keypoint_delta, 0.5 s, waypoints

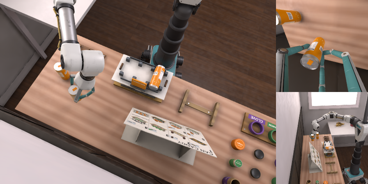R -221 861 278, -35 92 -16, 63 11 -77, 31, tips 0 -53 200, 4 4 196, -6 4 197. Base. Camera 991, 7 94 34, 100 -7 0

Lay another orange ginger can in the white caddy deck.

R571470542495490453497501512t500509500i492492496m506496497
